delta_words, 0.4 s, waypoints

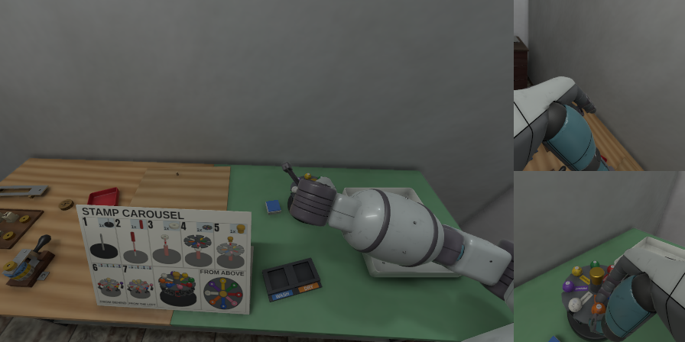R 158 553 433, -25 88 41, 88 3 47, 9, tips 21 36 153, 23 77 155, 9 56 78. L -590 119 233, 42 64 65, 86 -5 -51, 83, tips 21 14 152, 22 -126 154, 8 -54 93. Base. Head -13 45. Camera 677, 0 71 71, 100 0 0

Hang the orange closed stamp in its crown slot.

R left 4 down 3 away 2 cw 5 tipright 1 close 9t501510497i501490497m500499501 L right 0 tipaway 0 open 1t500500500i500496498m500500500 B500500500
